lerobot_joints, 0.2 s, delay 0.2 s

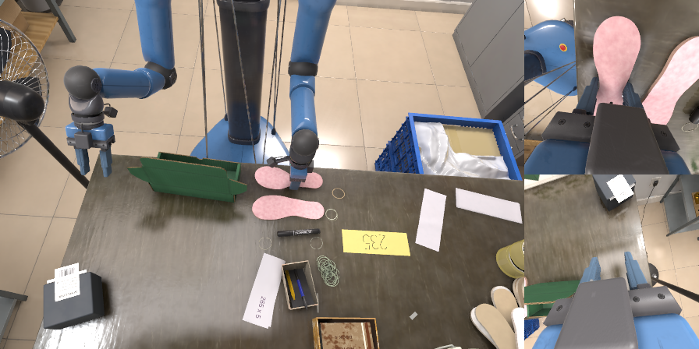R joints 18 7 128 9 -101 -15, 521 -327 230, 57 -3 -82, 0 -100 3, 46. L joints 0 -7 109 0 -102 90, 392 218 14, 0 0 -100, 100 1 0, 47. Torso joints 659. Base. Camera 897 95 973, -47 1 -88, -6 100 5
{"right_j1.pos": 18.5, "right_j2.pos": 6.6, "right_j3.pos": 127.9, "right_j4.pos": 9.1, "right_j5.pos": -100.6, "right_j6.pos": -14.7, "right_grip.pos": 49, "left_j1.pos": 0.3, "left_j2.pos": -7.0, "left_j3.pos": 109.0, "left_j4.pos": -0.1, "left_j5.pos": -101.8, "left_j6.pos": 90.0, "left_grip.pos": 50, "t1.pos": 658.5, "forward.pos": 0.0, "left.pos": 0.0, "turn_left.pos": 0.0}

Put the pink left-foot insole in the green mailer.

{"right_j1.pos": 18.5, "right_j2.pos": 6.6, "right_j3.pos": 128.0, "right_j4.pos": 9.1, "right_j5.pos": -100.6, "right_j6.pos": -14.7, "right_grip.pos": 49, "left_j1.pos": 0.1, "left_j2.pos": -6.5, "left_j3.pos": 119.0, "left_j4.pos": 0.0, "left_j5.pos": -110.2, "left_j6.pos": 90.1, "left_grip.pos": 49, "t1.pos": 658.6, "forward.pos": 0.1, "left.pos": 0.2, "turn_left.pos": 0.0}
